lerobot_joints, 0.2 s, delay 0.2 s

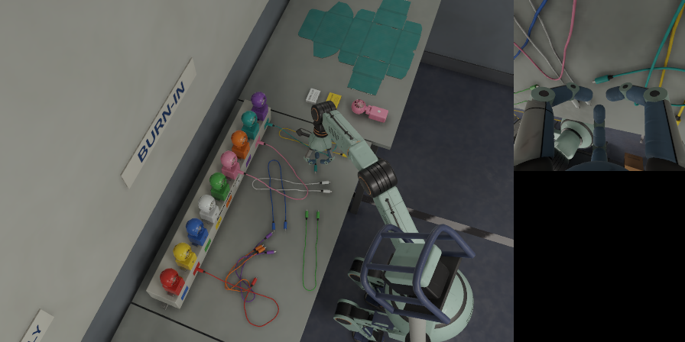R joints 40 30 65 19 89 82, 461 -291 55, -7 29 -96, -58 -79 -20, 22, tips 0 -19 133, 17 10 133, -16 9 133. Torso joints 53. Base. Camera 211 709 1868, 22 -42 -88, -92 -40 -4
{"j1.pos": 39.7, "j2.pos": 29.9, "j3.pos": 64.8, "j4.pos": 18.8, "j5.pos": 89.0, "j6.pos": 82.3, "grip.pos": 16, "thumb_x.pos": 0.0, "thumb_y.pos": -19.3, "thumb_z.pos": 132.5, "index_x.pos": 16.7, "index_y.pos": 9.7, "index_z.pos": 132.9, "middle_x.pos": -16.3, "middle_y.pos": 9.3, "middle_z.pos": 132.7, "t1.pos": 53.0, "forward.pos": 0.0, "left.pos": 0.0, "turn_left.pos": 0.0}

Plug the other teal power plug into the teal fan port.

{"j1.pos": 41.4, "j2.pos": 35.1, "j3.pos": 57.3, "j4.pos": 22.6, "j5.pos": 96.9, "j6.pos": 65.5, "grip.pos": 16, "thumb_x.pos": 0.0, "thumb_y.pos": -20.0, "thumb_z.pos": 132.6, "index_x.pos": 17.0, "index_y.pos": 9.7, "index_z.pos": 133.0, "middle_x.pos": -16.6, "middle_y.pos": 9.3, "middle_z.pos": 132.8, "t1.pos": 53.0, "forward.pos": 0.0, "left.pos": 0.0, "turn_left.pos": 0.0}
